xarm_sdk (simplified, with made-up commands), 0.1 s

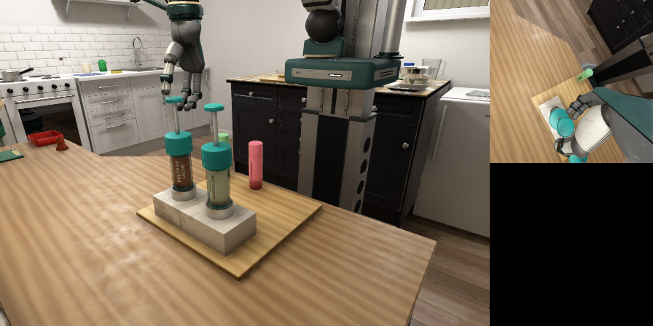R 668 47 274, 56 23 -80, -74 -30 -60, 49, tips 15 15 124, 24 79 125, 6 79 125. Base. Camera 976 530 365, -66 -65 -38, -70 72 -2
arm.set_servo_cartesian([668.0, 46.7, 273.9, -143.1, 0.0, -67.6])
arm.set_gripper_position(432)
arm.move_thumb(15.3, 14.8, 124.1)
arm.move_index(24.0, 78.6, 125.2)
arm.move_middle(6.3, 78.6, 125.1)
base.move(0.0, 0.0, 0.0)

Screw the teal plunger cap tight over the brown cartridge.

arm.set_servo_cartesian([669.1, 44.1, 273.8, -143.1, 0.0, -43.6])
arm.set_gripper_position(424)
arm.move_thumb(15.1, 15.3, 123.9)
arm.move_index(24.2, 78.1, 125.3)
arm.move_middle(6.4, 78.1, 125.2)
base.move(0.1, 0.0, 0.0)
